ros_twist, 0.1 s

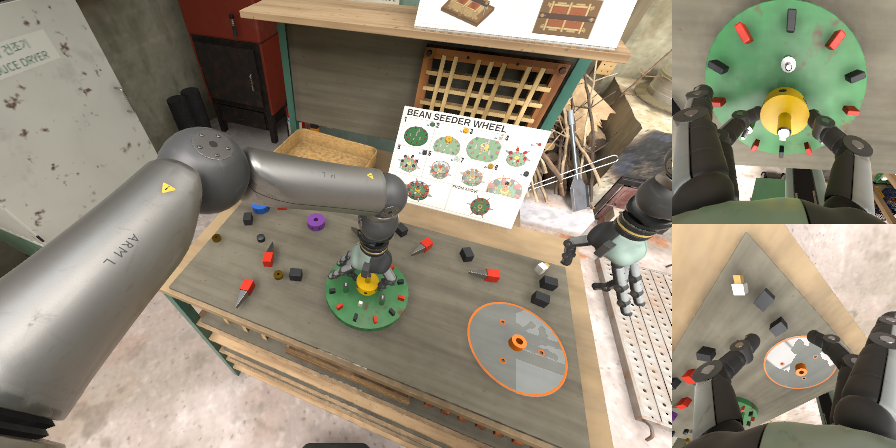R 507 -564 142, -1 0 -100, -88 -47 0, 55, tips 0 -38 145, 23 101 131, 0 35 146, -23 101 131. L 529 -81 69, 3 1 -100, -38 -93 -2, 47, tips 0 34 144, 23 -83 143, 0 -30 146, -23 -89 140. Base. Head 0 48. Camera 135 -4 724, 67 0 -75, 0 -100 0

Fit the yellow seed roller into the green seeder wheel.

right_twist: {linear: {x: 0.000, y: 0.000, z: 0.000}, angular: {x: 0.00, y: 0.00, z: 0.00}}
right_gripper: {position: 0.056}
right_thumb: {thumb_x: 0.000, thumb_y: 0.000, thumb_z: 0.000}
right_index: {index_x: 0.000, index_y: 0.000, index_z: 0.000}
right_middle: {middle_x: 0.000, middle_y: 0.000, middle_z: 0.000}
right_ring: {ring_x: 0.000, ring_y: 0.000, ring_z: 0.000}
left_twist: {linear: {x: 0.001, y: -0.001, z: -0.033}, angular: {x: 0.02, y: 0.03, z: 0.00}}
left_gripper: {position: 0.032}
left_thumb: {thumb_x: 0.000, thumb_y: 0.000, thumb_z: 0.000}
left_index: {index_x: 0.000, index_y: 0.000, index_z: 0.000}
left_middle: {middle_x: 0.000, middle_y: 0.000, middle_z: 0.000}
left_ring: {ring_x: 0.000, ring_y: 0.000, ring_z: 0.000}
cmd_vel: {linear: {x: 0.000, y: 0.000}, angular: {z: 0.00}}
head: {pan: 0.00, tilt: 0.00}
